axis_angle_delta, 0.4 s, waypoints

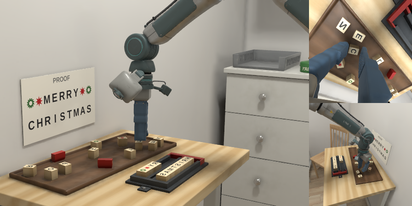R 643 42 48, -4 10 -99, -38 92 11, 30. Camera 57 1133 394, 44 -88 -20, -89 -45 1

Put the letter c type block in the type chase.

position: 0.0 0.0 -2.0; rotation: -0.42 -0.91 0.03 0.5
